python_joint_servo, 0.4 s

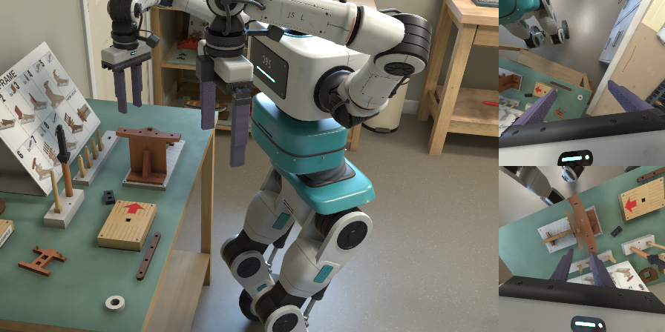R joints 111 44 -97 102 -74 94 -62, 446 -199 202, 0 0 -100, 86 50 0, 42. L joints -18 136 37 87 133 -101 24, 408 345 379, 0 0 -100, 0 100 0, 128. Torso joints 326. Base. Camera 742 1130 864, -38 -76 -53, -91 42 6
right.servo_j([1.935, 0.769, -1.694, 1.788, -1.288, 1.642, -1.085])
right.gripper.move(0.042)
left.servo_j([-0.310, 2.366, 0.653, 1.518, 2.324, -1.770, 0.416])
left.gripper.move(0.128)
torso.move(0.326)
base.move(0.000, 0.000, 0.000)

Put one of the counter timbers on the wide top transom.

right.servo_j([1.942, 0.811, -1.741, 1.639, -1.307, 1.652, -0.773])
right.gripper.move(0.030)
